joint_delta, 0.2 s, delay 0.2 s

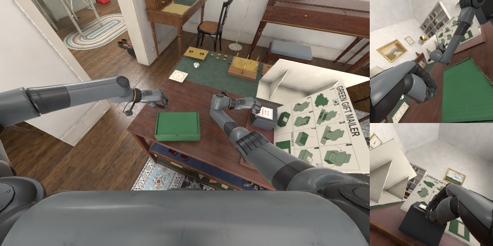R joints 37 8 -23 30 -51 -107 130, 582 -398 897, -1 -77 -64, -23 -62 75, 2, tips 17 38 124, 24 55 126, 6 59 124, -14 57 121. L joints 58 71 -76 105 138 -23 -68, 547 109 953, 13 -36 -93, -31 87 -38, 0, tips 16 -40 123, 24 -51 125, 6 -50 124, -13 -51 121. Torso joints 734. Base. Head 0 58. Camera 119 0 1479, 53 0 -85, 0 -100 0

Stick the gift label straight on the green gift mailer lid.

R501499498532493478475498t502519491i499489494m500495499r500499499 L498501502499502499498500t501496499i500502499m500501499r500500500 B500500500 E500500
